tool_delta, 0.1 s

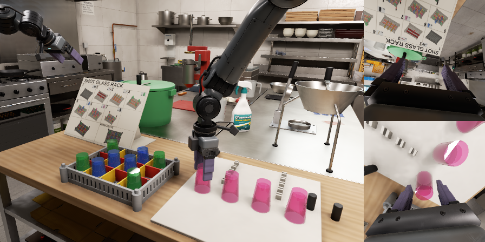R 75 381 683, 1 100 -1, 30 -1 -96, 61. L -475 91 1095, 30 64 71, -92 0 38, 94. Base. Camera 1307, 1 31 95, 100 -3 0

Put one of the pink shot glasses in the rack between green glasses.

R500500500501500500467 L500500500 B500500500
